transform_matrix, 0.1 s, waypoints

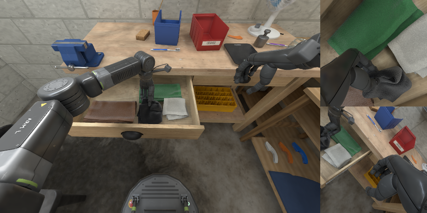R 424 -274 1003, 0 1 -100, 95 31 0, 35, tips 15 22 124, 21 72 125, 4 72 125, -12 72 121, -28 75 109. L 533 50 766, -67 0 -74, -74 1 67, 4, tips 11 -29 125, 21 -47 125, 3 -48 126, -13 -47 121, -28 -49 110. Base. Head 0 46. Camera 144 -2 1270, 59 0 -81, 0 -100 0
right matrix: -0.311 0.950 -0.003 0.424 0.950 0.311 0.006 -0.274 0.006 -0.001 -1.000 1.003; gripper: 0.035; thumb: 0.015 0.022 0.124; index: 0.021 0.072 0.125; middle: 0.004 0.072 0.125; ring: -0.012 0.072 0.121; little: -0.028 0.075 0.109
left matrix: -0.010 -0.740 -0.673 0.533 -1.000 0.010 0.003 0.050 0.004 0.673 -0.740 0.766; gripper: 0.004; thumb: 0.011 -0.029 0.125; index: 0.021 -0.047 0.125; middle: 0.003 -0.048 0.126; ring: -0.013 -0.047 0.121; little: -0.028 -0.049 0.110
base: 0.000 0.000 0.000
head: 0.001 0.799

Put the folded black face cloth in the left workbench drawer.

right matrix: -0.311 0.950 -0.003 0.424 0.950 0.311 0.005 -0.275 0.006 -0.001 -1.000 1.003
left matrix: -0.009 -0.753 -0.658 0.541 -1.000 0.009 0.003 0.051 0.003 0.658 -0.753 0.762; gripper: 0.000; thumb: 0.018 -0.061 0.113; index: 0.019 -0.032 0.117; middle: 0.005 -0.039 0.121; little: -0.028 -0.049 0.109
head: -0.002 0.798
